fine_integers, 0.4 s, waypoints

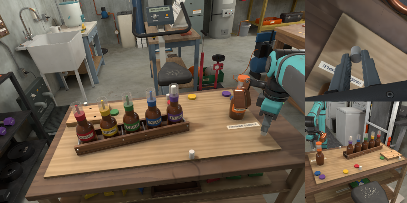R 501 -66 91, 0 0 -100, -86 52 0, 18. Camera -32 201 553, 81 18 -56, 15 -98 -8
50139,-6553,9057,15469,-27343,-19,1786

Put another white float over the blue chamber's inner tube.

51395,6465,18574,13345,-28417,-65,1490
